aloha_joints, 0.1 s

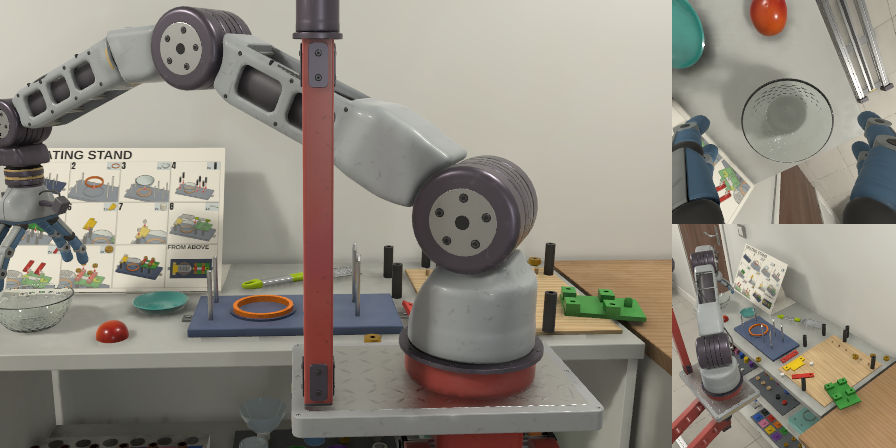R joints -62 58 55 0 68 -88, 628 650 933, 0 -1 -100, -87 50 -1, 126, tips 18 -87 139, 18 86 139, -18 87 139, -18 -87 139. Torso joints 428. Base. Camera -543 214 1281, 97 -6 -22, -6 -100 0
[-1.074, 1.018, 0.957, -0.007, 1.180, -1.541, 1.00, 0.018, -0.087, 0.139, 0.018, 0.086, 0.139, -0.018, 0.087, 0.139, -0.018, -0.087, 0.139, 0.428, 0.000, 0.000, 0.000]

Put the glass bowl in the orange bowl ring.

[-1.080, 1.057, 0.912, -0.003, 1.177, -1.536, 1.00, 0.018, -0.087, 0.139, 0.018, 0.087, 0.139, -0.018, 0.087, 0.139, -0.018, -0.087, 0.139, 0.428, 0.000, 0.000, 0.000]
